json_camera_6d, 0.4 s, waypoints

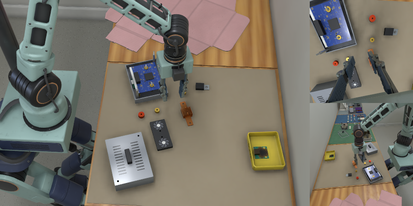R 58 -32 1359, 1 56 83, 97 -21 13, 45. Base. Camera 1176, -1 -57 -82
{"arm": {"position": [0.058, -0.032, 1.359], "rotation": [-0.246, -0.801, 0.545, 0.969, -0.207, 0.133], "gripper": 0.045}, "base": [0.000, 0.000, 0.000]}

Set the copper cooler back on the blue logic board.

{"arm": {"position": [0.102, 0.002, 1.351], "rotation": [-0.246, -0.798, 0.550, 0.969, -0.211, 0.127], "gripper": 0.045}, "base": [0.000, 0.000, 0.000]}
